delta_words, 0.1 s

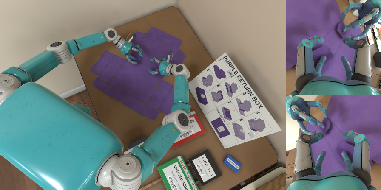R 64 961 527, -64 57 52, 44 82 -36, 70, tips 0 -40 123, 39 0 123, 0 44 124, -39 0 123. L -34 965 586, 75 57 -34, 53 -82 -22, 65, tips 0 40 123, 40 0 123, 0 -39 123, -40 0 123. Base. Camera 1018, -1 94 33, 100 1 0

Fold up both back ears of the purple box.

R down 2 tipaway 0 open 18t500494500i506500500m500515499r494500500 L right 1 away 1 tipaway 0 open 12t500505500i505500500m500490500r495500500 B500500500
